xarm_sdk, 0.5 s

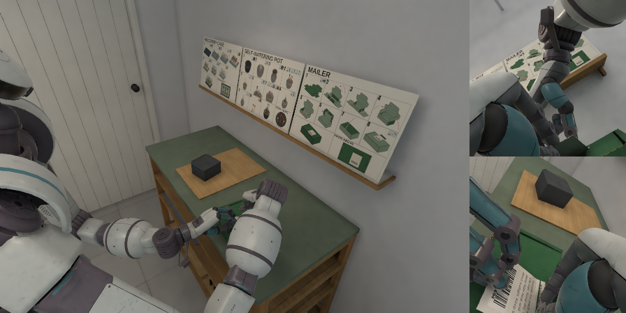R 682 -113 91, 1 0 -100, 30 95 0, 0, tips 22 46 153, 25 68 155, 9 55 93. L 597 -101 107, 86 -9 -50, -50 4 -87, 0, tips 22 -45 153, 30 -65 155, 6 -66 153. Base. Camera 220 -685 866, 47 69 -55, 83 -56 -1
right.set_servo_cartesian([682.2, -113.0, 90.8, 179.8, 0.3, 162.7])
right.set_gripper_position(0)
right.move_thumb(21.5, 45.7, 153.1)
right.move_index(24.6, 68.3, 154.6)
right.move_middle(8.7, 54.6, 92.9)
left.set_servo_cartesian([597.3, -100.7, 106.9, -119.8, -0.3, -95.5])
left.set_gripper_position(0)
left.move_thumb(21.8, -45.2, 153.3)
left.move_index(30.1, -65.1, 155.0)
left.move_middle(6.3, -66.1, 153.1)
base.move(0.0, 0.0, 0.0)

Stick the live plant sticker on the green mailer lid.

right.set_servo_cartesian([682.2, -114.2, 81.7, 180.3, 0.2, 162.7])
right.move_thumb(21.1, 45.8, 153.6)
right.move_index(22.6, 75.5, 156.9)
right.move_middle(7.9, 54.6, 93.0)
left.set_servo_cartesian([584.2, -99.0, 111.9, -119.9, -0.2, -95.5])
left.set_gripper_position(184)
left.move_thumb(21.4, -32.5, 152.4)
left.move_index(30.1, -78.7, 154.8)
left.move_middle(6.3, -77.5, 154.0)
